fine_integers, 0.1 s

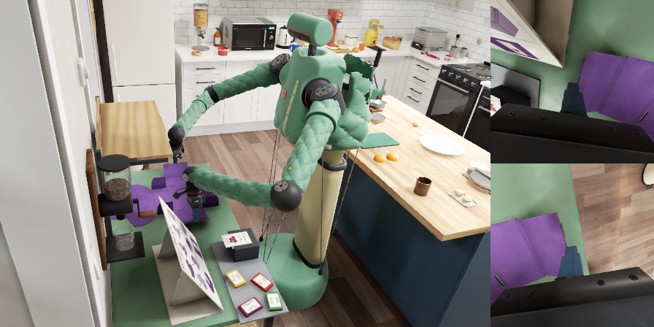R 680 -271 64, 0 -30 -96, 0 -96 30, 0. L 678 271 67, 0 30 -96, 1 -96 -30, 0. Base. Camera 970 1633 1194, -30 -81 -51, -95 32 6
68021,-27119,6436,28414,60,-41,0,67820,27111,6725,-28420,-140,45,0,0,0,0

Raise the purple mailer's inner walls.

68126,-26144,7033,28278,78,-96,0,67833,26081,7304,-28284,-128,28,29,-6,-3,-1
